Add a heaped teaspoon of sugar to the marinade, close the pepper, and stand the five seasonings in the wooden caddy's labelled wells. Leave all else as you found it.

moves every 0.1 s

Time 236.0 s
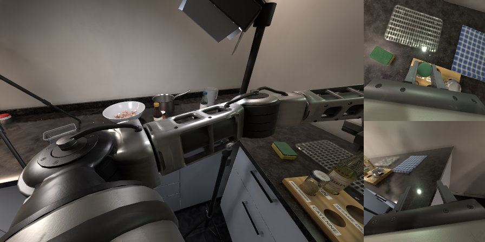C532 R619586141575531558561500421062e508579128 L636569313551585510521499402030e536532307 E555532

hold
L500497499
L501496499501500499500
hold
hold
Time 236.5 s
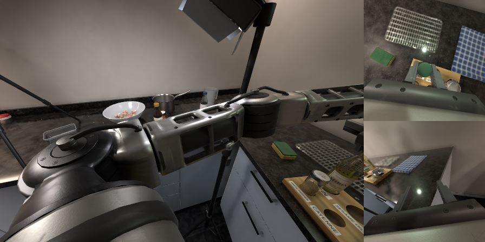C532 R619586141575531558561500421062e508579128 L636568313552585511521499402030e536531307 E555532

hold
hold
hold
hold
hold
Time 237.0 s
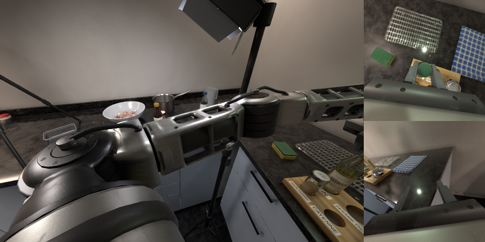C532 R619586141575531558561500421062e508579128 L636568313552585511521499402030e536531307 E555532

L500498500501500500500
hold
hold
hold
hold
